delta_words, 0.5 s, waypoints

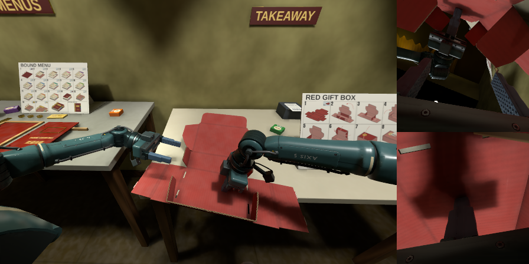R 92 437 309, -23 97 7, -17 3 -98, 0. L -90 342 390, 97 14 -22, 20 12 97, 89. Base. Head 17 34. Camera 454, 0 56 83, 100 0 0

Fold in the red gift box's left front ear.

R left 1 down 14 near 3 tipnear 1 L right 49 up 1 away 7 tipnear 2 tipright 2 open 21
